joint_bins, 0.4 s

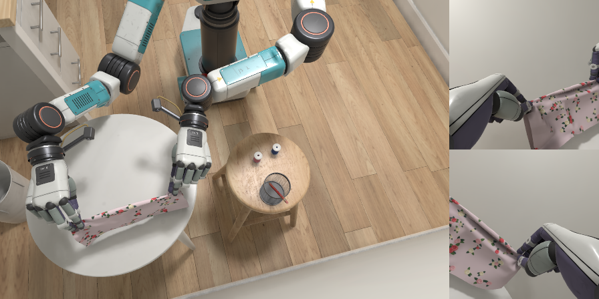R joints 62 32 20 78 50 -59 -31, 773 -492 763, 64 5 -76, 76 6 64, 0, tips 16 44 120, 24 56 121, 7 55 122, -8 29 64, -17 31 56. L joints 107 -9 -93 70 4 -60 111, 747 -280 765, 60 -44 -67, -76 -6 -64, 0, tips 23 -50 121, 16 -57 121, 7 -34 72, -8 -28 64, -17 -31 56. Torso joints 81. Camera 937 -236 1387, -38 12 -92, 24 97 3

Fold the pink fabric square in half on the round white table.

129 128 127 127 129 128 127 1 128 128 128 128 128 128 128 128 128 128 128 128 128 128 128 128 129 128 130 128 127 128 0 128 128 128 128 128 128 128 128 128 128 128 128 128 128 128 128
